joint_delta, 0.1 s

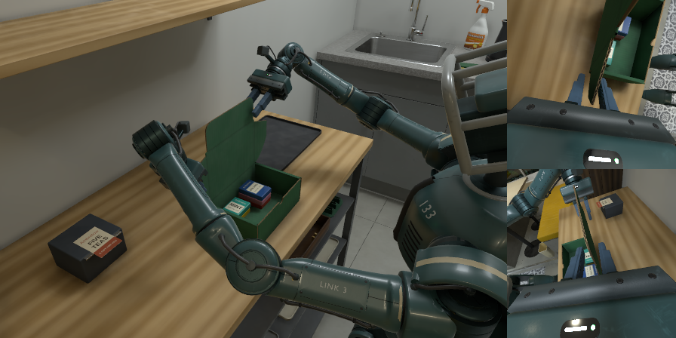R joints 89 36 -52 65 -61 81 -45, 585 -132 1138, 15 87 -47, 98 -18 -1, 27. L joints 90 16 -50 45 -91 104 -60, 607 107 1031, -2 -50 -86, -100 5 0, 25. Torso joints 295. Base. Camera 160 676 1558, 38 -74 -55, -89 -46 0

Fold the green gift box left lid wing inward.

R504463502443516541441496 L501494496491498502492496 B500500500
